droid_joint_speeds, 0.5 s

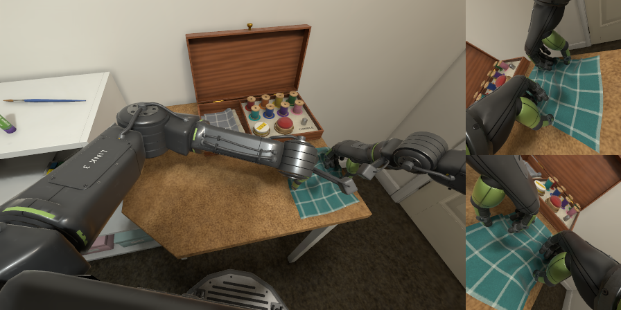R joints 75 66 -91 111 -112 42 -163, 472 -237 15, 1 0 -100, 82 57 1, 36, tips 14 16 124, 21 69 125, 4 65 125, -12 65 122, -28 67 109. L joints 77 4 -95 99 40 -75 76, 426 -133 15, 0 0 -100, -90 44 0, 34, tips 14 -18 125, 21 -63 125, 4 -71 125, -12 -63 122, -28 -71 110. Torso joints 331. Base. Head 9 52. Camera 94 10 514, 61 9 -78, 15 -99 0

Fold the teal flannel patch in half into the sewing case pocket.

[0.00, 0.00, 0.00, 0.00, 0.00, 0.00, 0.00, 0.82, 0.002, -0.002, 0.001, 0.000, -0.001, 0.000, 0.000, -0.015, 0.000, 0.000, -0.016, 0.000, 0.000, -0.016, 0.000, 0.00, 0.00, 0.00, 0.00, 0.00, 0.00, 0.00, 0.70, 0.002, -0.005, -0.001, -0.002, 0.004, -0.002, 0.000, 0.003, 0.000, 0.000, 0.001, 0.000, 0.002, 0.015, 0.000, 0.000, 0.000, 0.000, 0.000, 0.00, 0.00]
